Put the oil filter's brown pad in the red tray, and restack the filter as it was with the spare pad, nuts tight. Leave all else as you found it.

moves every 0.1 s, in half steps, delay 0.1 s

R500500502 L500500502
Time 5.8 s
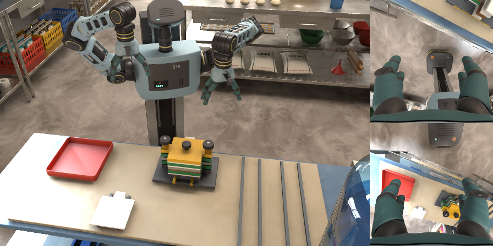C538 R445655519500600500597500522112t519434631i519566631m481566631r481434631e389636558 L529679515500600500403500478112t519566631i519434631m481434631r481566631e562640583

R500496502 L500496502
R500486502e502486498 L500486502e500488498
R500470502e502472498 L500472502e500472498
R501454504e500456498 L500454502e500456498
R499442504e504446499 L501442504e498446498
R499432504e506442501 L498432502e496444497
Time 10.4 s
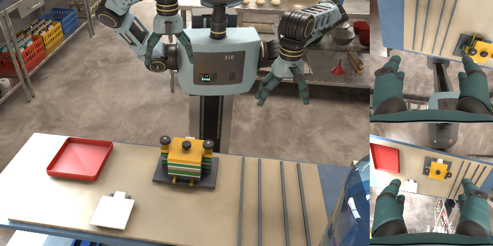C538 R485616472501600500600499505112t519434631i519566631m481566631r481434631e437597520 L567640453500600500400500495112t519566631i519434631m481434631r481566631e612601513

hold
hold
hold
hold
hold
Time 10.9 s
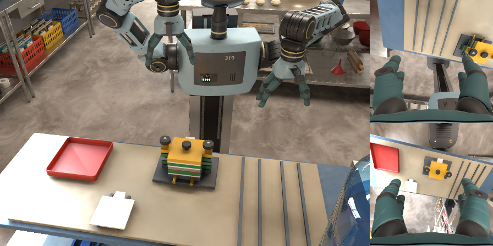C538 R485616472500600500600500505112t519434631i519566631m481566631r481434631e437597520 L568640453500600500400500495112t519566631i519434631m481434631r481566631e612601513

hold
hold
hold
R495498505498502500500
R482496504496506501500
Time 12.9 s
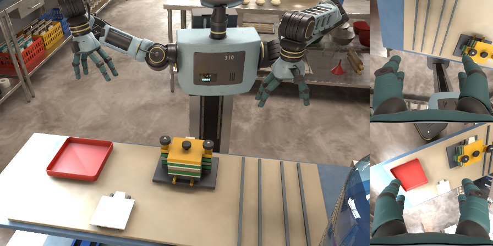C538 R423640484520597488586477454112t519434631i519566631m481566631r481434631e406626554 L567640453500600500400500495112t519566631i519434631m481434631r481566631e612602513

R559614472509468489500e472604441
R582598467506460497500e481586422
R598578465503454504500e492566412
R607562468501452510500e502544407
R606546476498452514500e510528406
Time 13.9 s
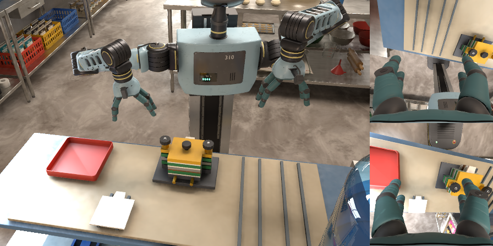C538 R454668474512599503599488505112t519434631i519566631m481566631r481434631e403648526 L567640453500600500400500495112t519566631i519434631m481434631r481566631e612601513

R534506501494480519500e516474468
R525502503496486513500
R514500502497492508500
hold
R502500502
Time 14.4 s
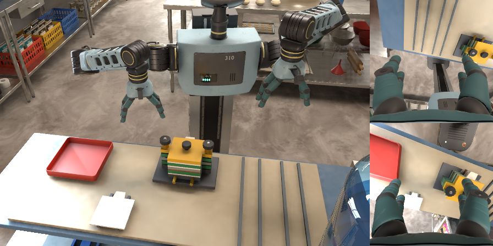C538 R460669474500600500598500517112t519434631i519566631m481566631r481434631e405644519 L567640453500600500400500495112t519566631i519434631m481434631r481566631e612601513

hold
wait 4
R503498504
R503498506
hold
hold
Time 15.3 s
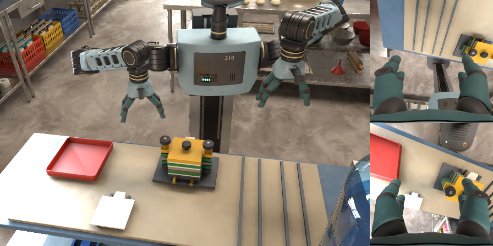C538 R460669474500600500598500517112t519434631i519566631m481566631r481434631e406644519 L567641453500600500400500495112t519566631i519434631m481434631r481566631e612602513

hold
R506500499500502500500t500502500i500498500m500498500r500502500 L492506503500510500500t500498500i500502500m500502500r500497500
R511502494t500512500i500488500m500488500r500512500 L480514505500522500500t500488500i500512500m500512500r500488500
R515502492500504500500 L463526507500542500500t500488500i500512500m500512500r500488500
R517504490500506500500t500511500i500489500m500489500r500511500 L446536507500560500500t500489500i500511500m500511500r500489500
R521504489500508500500t500511499i500490499m500490499r500510499 L433546509500576500500t500489500i500511500m500511500r500489500
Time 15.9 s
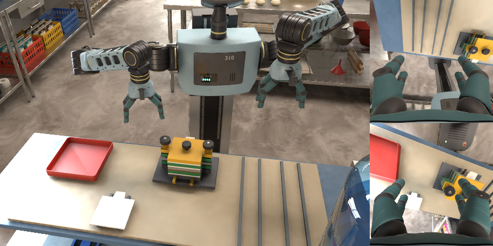C538 R461670474500600500599500516096t519444631i519557632m481557632r481443632e406643518 L565642453500600500400500505097t519556631i519443632m481443632r481557631e611602512

R524506487500508500500t500511500i500489500m500489500r500511500 L425552510500586502500t500489500i500511500m500511500r500489500e473516467
R530508484500510500500t500511500i500489500m500489500r500511500 L419556511500592502500t500489500i500511500m500511500r500489500
R536510479500510500500t500512500i500488500m500488500r500512500 L415558511500594502500t500489500i500511500m500511500r500489500
R539512477500512500500t500512500i500489500m500489500r500511500 L415560511500596502500t500489500i500511500m500511500r500489500
R539514477498512500500t500512500i500489500m500489500r500511500 L413560510500596502500t500488500i500511500m500511500r500489500
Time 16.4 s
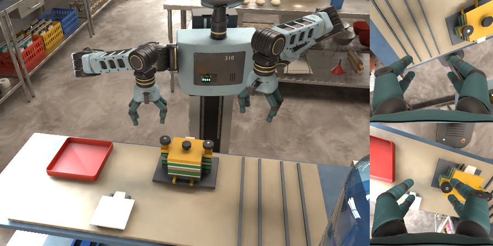C538 R466671470500600501599500510064t519461631i519541631m481541631r481459631e409643513 L549653454501600500420500560065t519539631i519458632m481458632r481541631e606606505

R538516481498512498500t500505500i500489500m500489500r500511500 L414560509500598502500t500495500i500511500m500511500r500489500e452530458
R533518488498510498500t500504500i500495500m500495500r500505500 L413560512498598502500t500495500i500505500m500505500r500495500e448530461
R531518492500508498500t500501500 L415558511498598502500t500499499e447532463
R527520494500506500500t500506498i500493498m500493498r500507498 L417558513500598502500t500493498i500508498m500508498r500492498e447538465
R525518493500506500500t500501500i500499500m500499500r500501500 L425556512500598502500t500499499i500502499m500502499r500498499e447540467
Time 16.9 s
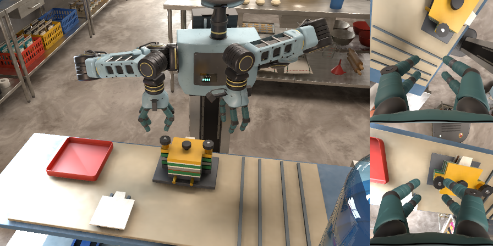C538 R473675466500600500600500502042t519472631i519530631m481530631r481470631e412642507 L531665456501600500477500597043t519528631i519470632m481470632r481530632e596612497

R523516493t500505499i500492498m500492498r500508498 L433554509500596502500t500495499i500508498m500508498r500492498
R518512496498504500500t500499501i500500501m500500501r500500501 L445548509500590502500t500502501i500499500m500499500r500501500
R514510500i500501500m500501500r500499500 L455542508500582502500r500502501
R510508503500502500500 L469532508498568502500i500497501m500497501r500503501
R510506503 L479524507498550502500
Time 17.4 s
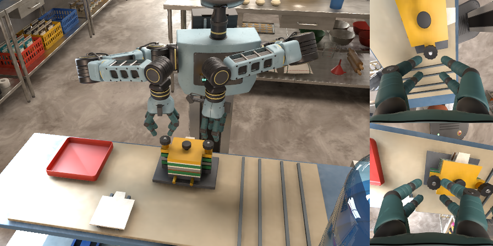C538 R477678464500600500600500499035t519474631i519526631m481526631r481474631e415642504 L518676458501600501541499591036t519526631i519474630m481474630r481525630e586619491

R508504501t500499500 L489514506498530500500
L496506503500514500500
hold
hold
hold
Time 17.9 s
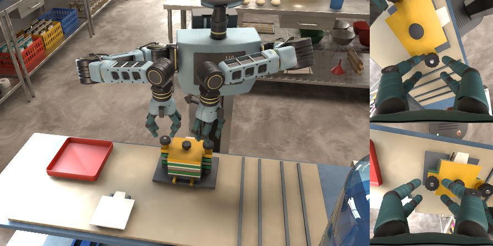C538 R478679464500600501600500499038t519473631i519527631m481527631r481473631e415643503 L514679458500600500561500579039t519527631i519473631m481473631r481527631e584622490

hold
hold
L504498503
L505498505
hold
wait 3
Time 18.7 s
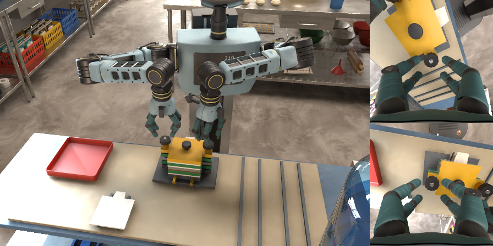C538 R478679464500600500600500499038t519473631i519527631m481527631r481473631e415643503 L515679458500600500561500579039t519527631i519473631m481473631r481527631e585622490

R502510502 L502510502500512500500
R504522501 L502522502500524500500
R504536499 L502536502500528500500
R502542500 L502540502498524500500
R502538500 L502538502498516502500e501512494
R502532502t500506499i500495500m500495500r500505500 L503532504t500494500i500506500m500506500r500494500
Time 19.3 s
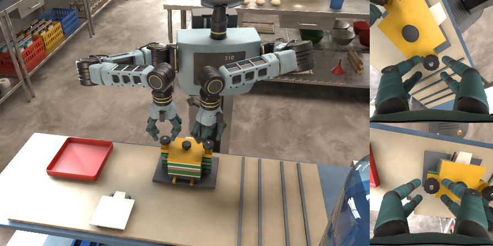C538 R478684464500600501600500499038t519473631i519527631m481527631r481473631e415644503 L515684458500600500570500571039t519527631i519473631m481473631r481527631e585625489

R503520504t500512499i500489500m500489500r500511500 L503522504t500488500i500512500m500512500r500488500
R503514504t500511500i500489500m500489500r500511500 L502514502500500500500t500489500i500512500m500512500
R503506504498498500500t500503500i500494499m500494499r500506499 L502506502500498500500t500493498i500512497m500512497r500488497
R502502502498488500500t500511496i500481493m500481493r500518493 L502502502500488500500t500485493i500524489m500524489r500476489
R500500502500446500500t500520490i500470484m500470484r500530484 L502500502500446500500t500482491i500528485m500528485r500471485
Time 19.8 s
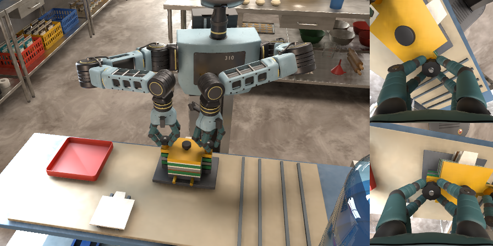C538 R478689464500600500600500499018t519483631i519518631m481518631r481482631e414646504 L515689458500600500573500569017t519516631i519483631m481483631r481517631e585626488

R500500502500400500500t500516493i500476488m500476488r500525488e500500500 L502498502500400500500
R500498502500364500500t499512495i500479490m500480491r500521490 L502498502500362500500t499484492i500527485m500527485r500472484
R501498504500346500500t498511495i500477488m500479489r500522489 L502498502500346500500e488472514
R501498504500340500500t498513494i500475487m500477488r500524488 L502496502500340500500r500473485
R501498504500338500500t498514493i500473485m500475486r500525486 L502496502500340500500t499484493i500527485m500527485r500472484
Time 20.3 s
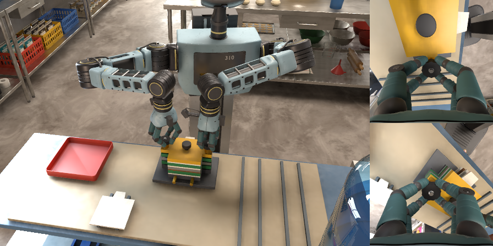C538 R479689464500600500581500559010t520488629i519515630m481513629r481486629e414646504 L515689458500600500517500599012t519514629i519486630m481486630r481514630e584623489

R500498502498340500500i500474486m500476487e502502498 L502496502500340500500e484470518
R500496502498340500500i500475486r500524487 L502496502500340500500
R500496502498340500500t498513494i500475487m500477488 L502496502500340500500
R500496502500340500500 L502498502500340500500e477466523
R500498502500340500500 L502496502500340500500
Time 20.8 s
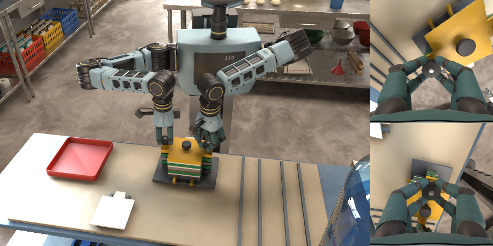C538 R479689464500600500482500598010t520488629i519514629m481513629r481487629e414647503 L515689458500600501418500558012t519514629i519486630m481486630r481514630e581617493

R500498502500340500500 L502496502500342500500
R500498502498340500500 L502496502500342500500
R500496502498340500500e500502500 L502496502500342500500
R500498502500340500500 L502496502500340498500e475480522
R500498502500340500500 L500496502500340498500e483490512
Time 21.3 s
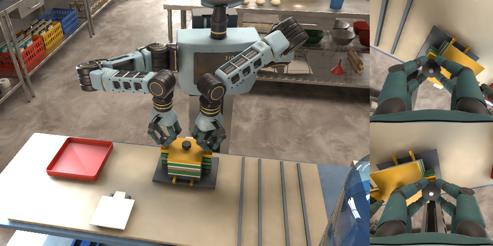C538 R478689464500600500404500527010t520488629i519514629m481513629r481487629e415649503 L515689458499600501412500452012t519514629i519486630m481486630r481514630e577610498

R502498502500340500500 L502496502500340500500e493498505
R502498502500342500500 L502496502500340500500e500502498
R502496502500342500500i500476487m500478488r500523488 L502496502500342500500e498502500
R502496502500342500500 L502496502500342500500e498502498
R502498502500340500500 L502496502500342500500e498502498
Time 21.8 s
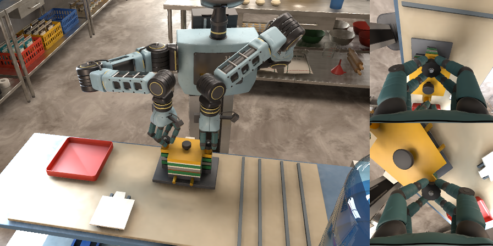C538 R478689464500600500434500425010t520488629i519514629m481513629r481487629e415649503 L515689458500600500505500400012t519513629i519486630m481486630r481514630e575609500

R502498502500340500500 L502496502500340500500e498502498
R502498502500340500500 L502496502500340500500t499485494m501526486e498504498
R503498504500348500500t499512494i500476488 L500496502500348500500t499489496i500521490m500520490r500479489e496502501
R503498504500388500500t499506497i500484493m500486493r500515493 L500496502500388500500t500496498i500507497m500507497r500492497
R501498504500434500500t499495501i500500499m500501500r500499500 L502498502500434500500t500501500i500499500m500499500r500501500
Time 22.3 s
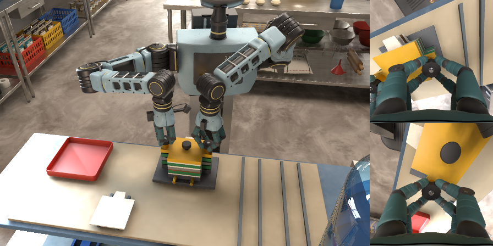C538 R478689464500600500538500407010t520488629i519514629m481513629r481487629e415650503 L515689458500600500592500460012t519514629i519486630m481486630r481514630e574608500

Rt498487503i500511502m500513502r500488502 Lt500503500i500497500m500497500r500503500
R501498504t498486502i500513502m500515502r500486502 Lt500504500i500495500m500495500r500504500
Rt498488501i500513501m500515501r500486501 Lt499511500i500490500m500490500r500511500
Rt499496500i500506500m500507500r500494500 Lt499512501i500489500m500489500r500512500
Ri500501500m500501500r500499500 Lt499507502i500493501m500493501r500507501
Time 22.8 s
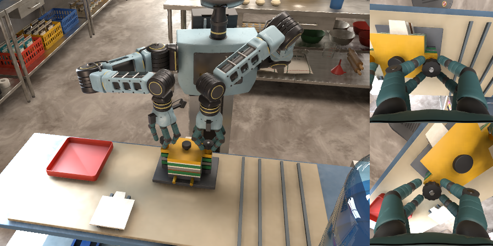C538 R478689464501600500563499422037t519473631i519526631m481526631r481474631e415651503 L515689458500600500599500488025t519520629i519479630m481480630r481520630e574608501

Lt500502501
R502498502500526502500 L501498504500526500500i500500501
R502498502500574502500 L501498504500574500500
R502498502500620500500e502490500 L503498504500620500500
R502498502500646500500 L502500502500646500500
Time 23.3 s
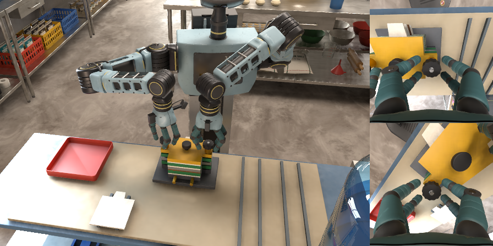C538 R478689464500600500552500415039t518472631i519527631m481527631r481473631e415651502 L515689458500600500597500475038t519527631i519473631m481473631r481528631e575609500

R503498504500656500500 L502500502500656502500
R503498504500658500500 L502500502500658500500
R503498504500660500500 L502498502500660500500
R502498502498660500500 L503498504500660500500
R502498502498660500500 L502498502500660500500
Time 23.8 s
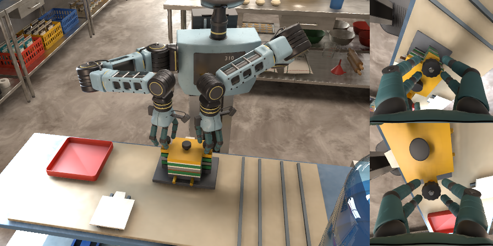C538 R478689464500600500451500413038t518472631i519527631m481527631r481473631e415649503 L515689458500600500525500403038t519527631i519473631m481473631r481527631e580615494

R502500502500660500500e500492502 L503500504500658500500e516530482
R502500502500660500500 L502500502498658502500
R500498502500660500500 L503500504498660502500
R501498504500660500500 L502500502500660500500
R503498504500660500500 L502500502500660500500
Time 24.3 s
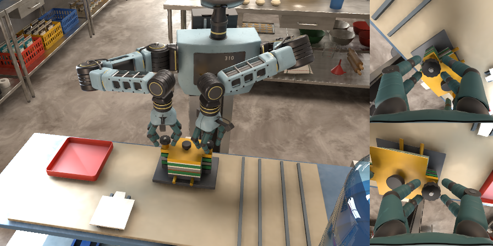C538 R478689464500600500400500507038t518472631i519527631m481527631r481473631e414648503 L515689458500600500424500435038t519527631i519473631m481473631r481527631e584622490

R503498504500660500500e500492500 L502498502500658500500e504526487
R502498502500658502500 L502498502500660500500
R502498502500658502500 L503498504500660500500
R502500502500660500500 L503500504500660500500
R502498502500660500500 L502500502500658502500
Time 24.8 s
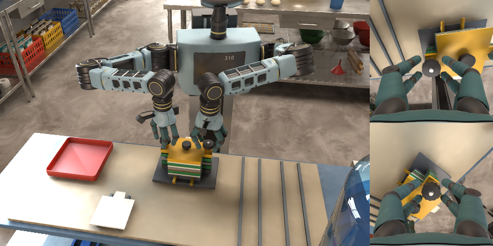C538 R478689464500600500463500593038t518472631i519527631m481527631r481473631e414647503 L515689458501600500409500541038t519527631i519473631m481473631r481527631e586627487

R502498502500660500500e498492502 L502500502500658502500
R502498502500660500500 L502500502500660502500e503520494
R502498502500660500500 L502498502500660500500
R503498504500660500500t501512500i500488500m500489500r500512500 L502498502498660500500t500489500i500512500m500512500r500488500
R501500504500660500500 L501498504500660500500
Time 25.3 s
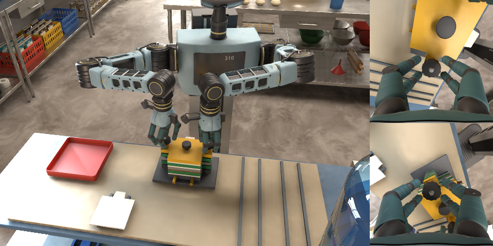C538 R478689464500600500568500574038t518472631i519527631m481527631r481473631e414646504 L515689458500600500497500600038t519527631i519473631m481473631r481527631e587632486

R500500502500634500500t500506500i500495500m500494500r500505500 L503500504500634500500t500494500i500505499m500506500r500494499
R502500502500588500500t500508497i500487496m500487496r500513496 L501500504500588500500t500493497i500513495m500512496r500487495
R502498502500518500500t500515493i500476489m500475489r500524489 L502500502500518500500t500485493i500526487m500524488r500475488
R502498502500442500500t500521490i500468483m500468483r500531483 L502498502500442500500t500481491i500531483m500529484r500470484
R500496502500384500500e502498498 L502498502500384500500i500530483m500528484r500470483e495482505
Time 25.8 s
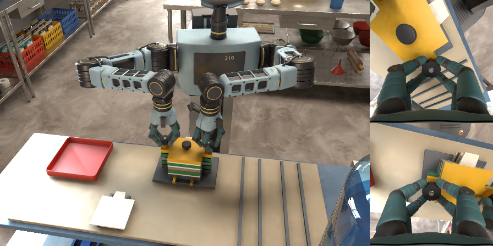C538 R478689464500600500600500503014t519485630i519515630m481516630r481485630e414646504 L515689458500600500570500572014t519515629i519485630m481485630r481515630e587635485

R501496504500354500500t499516492i500471484m500473485r500527485 L503496504500354500500t499482492i500531483m500528484r500470483
R501496504500344500500t499515493i500473485m500474486r500526486 L503496504500344500500t499481490i500533479m500531481r500467479
R501496504500340500500t499514494i500474486m500475487r500525487 L503496504500340500500
R501496504498340500500t499513494m500476487r500524487 L503496504500340500500t499481491i500533480m500530482r500467480
R501496504498340500500i500475487m500476488r500523488 L503496504498340500500
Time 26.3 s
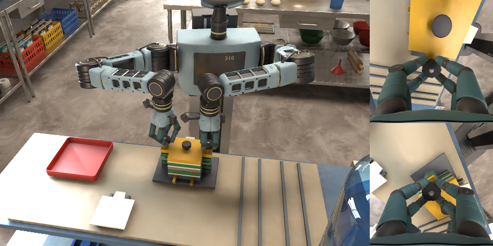C538 R479689464501600500558499582010t520488629i519515630m481514630r481486630e414647504 L515689458500600501485499599012t519514629i519486630m481486629r481514630e586632486

R500496502498340500500m500477488e502500498 L503496504498340500500e493474509
R500496502498340502500i500476487 L502496502500340500500
R500496502498340500500 L502496502500340500500
R500496502498340500500 L500496502500340500500t499482492i500532481r500468481
R500496502500340500500t498512495i500476488 L500496502500340500500e490470513
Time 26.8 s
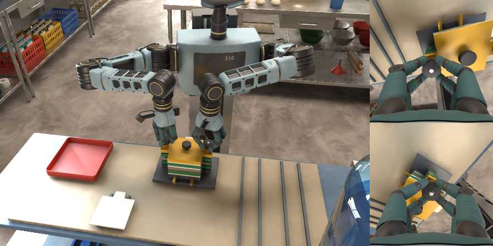C538 R479689464500600500451500587010t520488629i519514630m481514630r481486630e414647503 L515689458500600500404500529012t519514629i519486630m481486629r481514630e586627487

R500496502500340500500 L500496502500340500500
R500496502500340500500 L502496502500340500500i500531481m500529483r500469481
R500496502500340500500e502500498 L502496502500340500500
R500496502498340500500i500477488m500478489r500522489 L502496502500340500500t499483492i500531482m500528484r500470482
R500496502500340500500 L502496502500340500500
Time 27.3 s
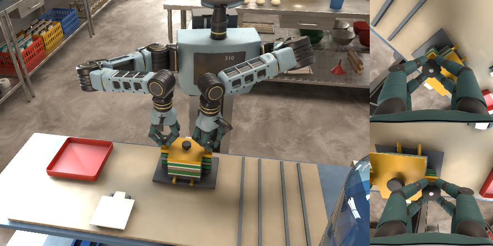C538 R478689464500600500400500494011t520487629i519514630m481514630r481486630e415649503 L515689458500600500432500426012t519513629i519486630m481486629r481514630e584621490

R500496502500340500500 L502496502500340500500t499484492i500530482e479468521
R502496502500340500500 L502496502500340500500
R500496502500340500500t499512495i500478489 L502496502500340500500r500470483
R500496502500340500500e500498500 L502496502500340500500
R500496502500340500500 L502496502500340500500
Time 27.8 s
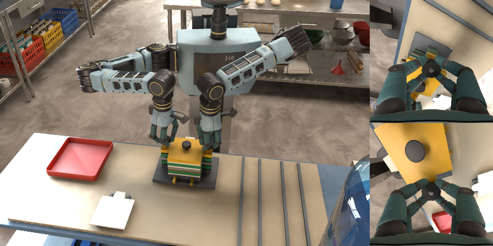C538 R478689464500600500462500408011t520487629i519514630m481514630r481486630e415650503 L515689458500600500537500407012t519514629i519486630m481486629r481514630e580614495

R501496504500340500500 L502496502500340500500r501469482
R501496504500366500500t499509496i500481491m500482492r500519491 L502496502500366500500t499491497i500517493m500515494r500483493
R501496504500412500500t499500499i500493496m500494497r500507497 L502496502500412500500t500499500i500499500m500499500r500499500
R501496504500482500500t499490501i500507500m500508500r500492500 L502496502500482500500t500502500i500498500m500498500r500502500
R500496502500558500500t499486502i500512501m500512501r500487501 L503498504500558500500t500504500i500497500m500497500r500504500
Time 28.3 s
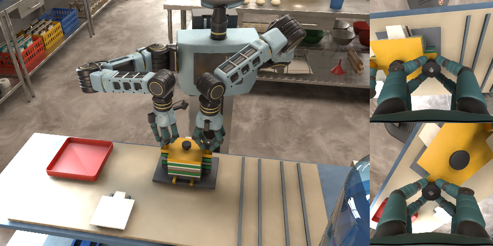C538 R478689464500600500557500418012t520487629i519515630m481515630r481486630e415650503 L515689458500600500598500481014t519514629i519484630m481485630r481515630e575609500

R502498502500616500500t499486502i500512501m500513501r500486501 L501498504500614500500t500509500i500492500m500492500r500509500e519520477
R502498502500646500500t499493501i500509501m500509501r500491501 L503500504500646500500t499512501i500490500m500489500r500510500
R504500501500656500500t499499500i500503500m500503500r500497500 L502500502500656500500i500492500m500490500r500509500
R503498504500658500500 L502500502500660500500t499504501i500496500m500495500r500504500
R503498504500660500500t500501500i500499500m500499500r500501500e502492500 L502498502500660500500t500500501m500499501
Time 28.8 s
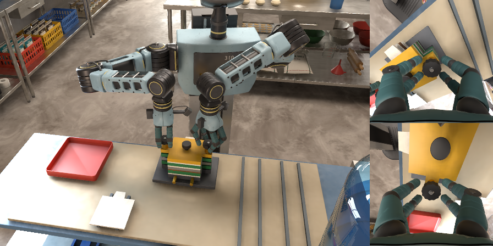C538 R478688464500600500493500400040t519472631i519528631m481528631r481472631e415650503 L515688458500600500565500424037t519527630i519474631m481474630r481526630e579613496

R501498504500660500500 L502498502500660500500
R502498502500660500500 L502498502500660500500r500500501e516532482
R502498502500660500500 L502500502500660500500
R502498502500660500500 L503500504500658500500
R503500504500660500500 L503500504500658502500
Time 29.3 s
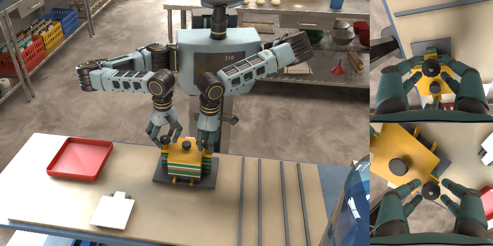C538 R478688464500600500407500463038t518473631i519527631m481527631r481473631e415649503 L515688458500600500459500409038t519527631i519473631m481473631r481528631e583619491

R503500504500660502500e500492500 L503500504498658502500
R503500504500660502500 L502498502498660502500
R502498502500660502500 L502498502498660500500e507524489
R502498502500660500500 L502498502500660500500
R500498502500658500500 L502500502500660500500
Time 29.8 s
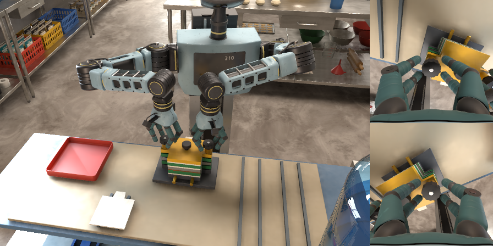C538 R478688464500600500426500568038t518473631i519527631m481527631r481473631e414648503 L515688458500600500400500497038t519527631i519473631m481473631r481528631e586626488

R500498502500658500500 L502500502500660500500
R502498502500660500500e498492502 L502500502500660500500
R502498502500660500500 L502498502500658500500
R502498502500660500500 L503500504500658500500
R502498502500660500500 L503498504500660502500e501518494
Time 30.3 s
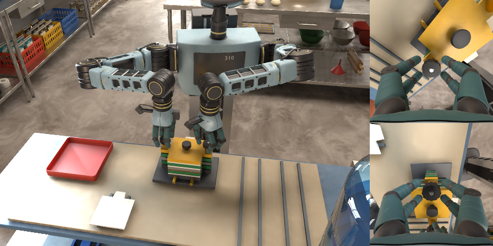C538 R478688464500600500529500596038t518473631i519527631m481527631r481473631e414647504 L515688458500600500454500589038t519527631i519473631m481473631r481528631e586631486

R502498502500660502500t500512500i500488500m500489500r500511500 L503500504500660502500t500488500i500511501m500512500r500487500
R502498502500660500500 L502498502500660500500
R503500504500632500500t500505500i500495500m500495500r500505500 L502500502498632500500t500495500i500508500m500508500r500495499
R503500504500584500500t500508497i500487496m500487496r500513496 L500500502500586500500t500493497i500512496m500512496r500488495
R502500502500540500500t500516493i500475489m500475489r500525489 Lt500486494i500520491m500521491r500479490
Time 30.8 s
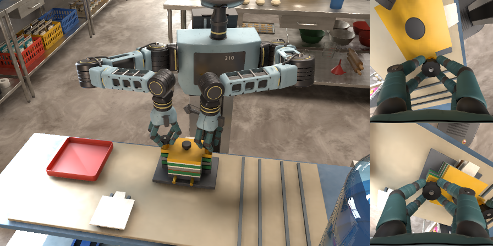C538 R478688464500600500598500518019t518482631i519518631m481519631r481482631e414646504 L515688458500600500558500582020t519517631i519482632m481482631r481518631e587635485

R502498502t500520491i500471485m500470485r500529485 Lt500483492i500525487m500524487r500474487
Rt500513495i500479490m500478490r500522490 Lt499483492i500526486m500525486r500473486
Rt499515494i500476488m500476488r500524488
R500496502500492500500t499511496i500481491m500481492r500519492 L501496504500492500500i500526486m500525487r500473486
R500496502500452500500t499510496i500482492m500482492r500518492e500496500 L501496504500452500500t499483492i500527486m500525486
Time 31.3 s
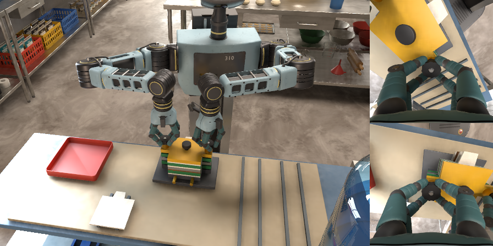C538 R479689464500600500600500501011t520487629i519514630m481515630r481485630e414646504 L515689458500600500571500570013t519514629i519485630m481486630r481514630e587636485

R500496502500406500500m500483493r500517493 L503496504500406500500
R500498502500368500500t499511496m500481492r500519492 L503496504498368500500
R500498502500348500500t499512495i500479490m500480491r500521491 L503496504498350500500e499478506
R500498502500342500500t499513494i500478489m500478489r500522489 L500496502500342500500
R500496502498340500500t499512495m500479490r500521490e504498497 L500496502500340502500
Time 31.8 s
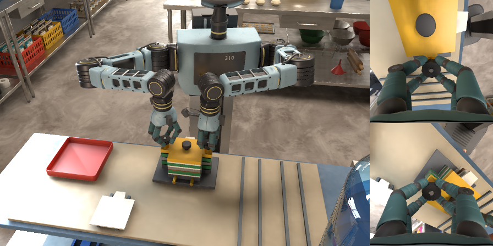C538 R478689464501600500581499558011t520487630i519515630m481515630r481485630e414646504 L515689458500600500518500598013t519514629i519485630m481486630r481514630e587633485

R500496502498340500500t499511495i500479490r500520490 L500496502500340500500
R501496504498340500500 L502496502498340500500
R500498502500340500500t499511496i500480491m500480491r500519491 L502496502500340500500e493472509
R500498502500340500500 L502496502500340500500
R500498502498340500500 L502496502500340500500
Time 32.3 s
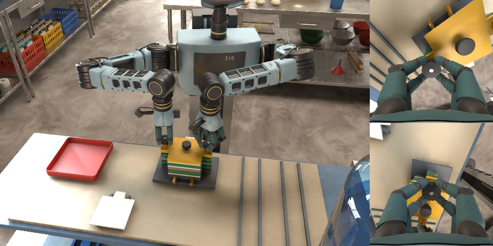C538 R478688464501600500483500599011t520487630i519515630m481515630r481485630e414647504 L515689458500600500419500559013t519514629i519485630m481486630r481514630e586629487

R500498502498340500500 L502496502500340500500
R500498502498340500500t499510496i500481492m500482492r500518492 L502496502500340500500
R500498502500340500500i500482492 L502496502500340500500
R500498502500340500500e502502498 L502496502500340500500e486468516
R500498502500340500500t499510496i500483492m500483492r500517492 L502496502500340498500
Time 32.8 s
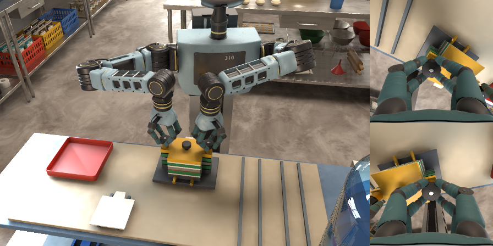C538 R478688464500600500404500527011t520487630i519514630m481515630r481485630e414649503 L515689458500600500412500453013t519514629i519485630m481486630r481514630e585624489

R500498502500340500500 L502496502500340498500
R500498502500340500500 L502496502500340500500t499484493i500526487
R503498504500340500500 L502496502500340500500
R503496504500340500500i500482492m500482492r500519492e500502500 L502496502500340500500e479466523
R501498504500340500500 L503496504500340500500
